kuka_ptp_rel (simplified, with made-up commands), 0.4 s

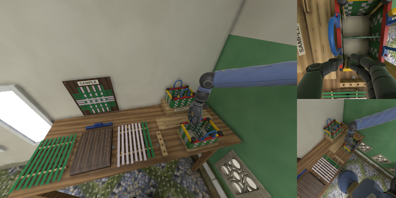R joints 111 51 -126 120 -67 1 -33, 641 -320 192, 0 0 -100, -99 -15 0, 18, tips 0 -21 177, 15 20 178, -15 19 178. Torso joints 802. Base. Camera 142 -5 827, 76 3 -65, 4 -100 0

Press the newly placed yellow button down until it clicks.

PTP_REL {A1 -1.16, A2 -0.24, A3 -0.12, A4 -0.62, A5 0.65, A6 -0.80, A7 -0.34}
GRIP(17.8)
